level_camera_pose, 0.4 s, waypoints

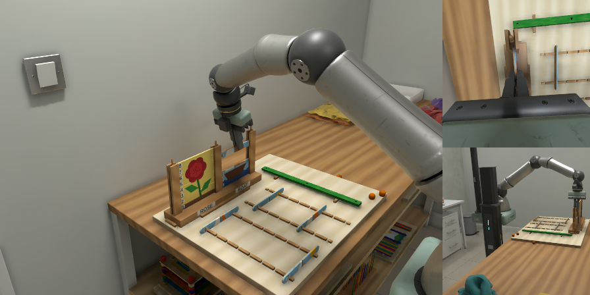R 44 432 1001, 19 96 20, 73 0 -69, 3. Base. Camera 593, -1 40 92, 100 2 0
R511608500519596520573500431003 B500500500

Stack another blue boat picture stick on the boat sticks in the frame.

R511619500519596519573499431000
